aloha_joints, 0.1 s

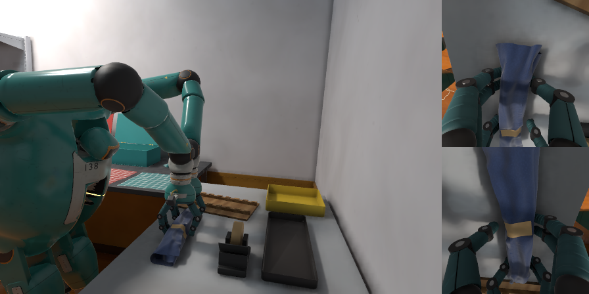R joints 106 32 -109 98 97 -55 -98, 412 -23 30, 0 0 -100, -100 -1 0, 56, tips 0 -37 146, 12 36 147, -12 36 147. L joints 114 35 -125 105 -80 41 83, 409 83 20, 1 0 -100, 100 2 1, 32, tips 0 25 145, 12 -24 146, -12 -24 146. Torso joints 477. Base. Camera 640 -789 420, -15 98 -17, 99 15 5
[1.993, 0.619, -2.182, 1.830, -1.403, 0.708, 1.446, 0.25, 0.000, 0.025, 0.145, 0.012, -0.024, 0.146, -0.012, -0.024, 0.146, 1.857, 0.556, -1.908, 1.705, 1.695, -0.958, -1.707, 0.44, 0.000, -0.037, 0.146, 0.012, 0.036, 0.147, -0.012, 0.036, 0.147, 0.477, 0.000, 0.000, 0.000]

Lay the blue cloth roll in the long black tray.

[1.992, 0.617, -2.183, 1.829, -1.405, 0.706, 1.448, 0.13, 0.000, 0.020, 0.144, 0.012, -0.020, 0.145, -0.012, -0.020, 0.145, 1.853, 0.553, -1.909, 1.702, 1.691, -0.956, -1.706, 0.44, 0.000, -0.037, 0.146, 0.012, 0.036, 0.147, -0.012, 0.035, 0.147, 0.476, 0.000, 0.000, 0.000]
